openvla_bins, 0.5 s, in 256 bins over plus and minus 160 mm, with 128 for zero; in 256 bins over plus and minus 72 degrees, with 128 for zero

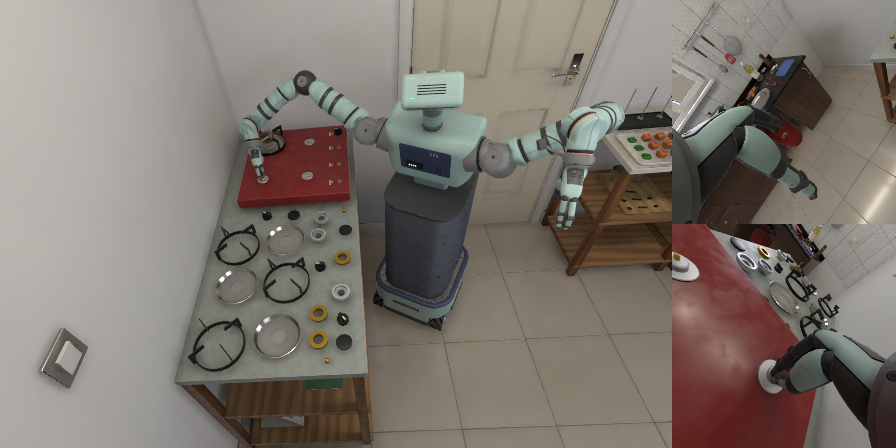R -309 -207 1642, 10 67 73, 11 72 -68, 0, tips 11 33 104, 18 36 101, 5 53 105. L 546 -32 959, 10 68 73, 24 -73 64, 81, tips 13 10 103, 18 -89 104, 3 -90 105. Base. Camera 1118, -9 -67 -73

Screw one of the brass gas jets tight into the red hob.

128 128 128 129 134 135 0 126 113 134 128 128 128 128 139 133 128 128 128 128 128 128 255 128 128 128 128 128 128 128 128 128 128 128 128
